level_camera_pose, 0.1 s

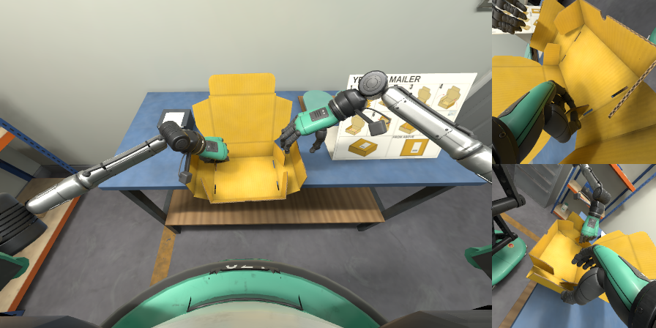R 160 403 337, -5 100 1, -100 -5 -2, 62, tips 15 8 125, 21 84 126, 4 86 125, -12 86 121, -28 86 109. L -110 514 373, -20 92 33, -97 -15 -18, 0, tips 18 -37 105, 19 -52 107, 6 -45 62, -10 -43 56, -22 -41 51. Base. Head -1 52. Camera 564, 0 82 58, 100 0 0
R540601334495600501400495498062t500500500i500500500m500500500r500500500l500500500 L473628343480592533403485482000t500500500i500500500m500500500r500500500l500500500 B500500500 E500500

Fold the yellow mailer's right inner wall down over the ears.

R547600334490599501401490498059t500501500i501500500m499500500r500497500l500498500 L472629343480592532403485482000t503484491i503515491m500501501r500501500
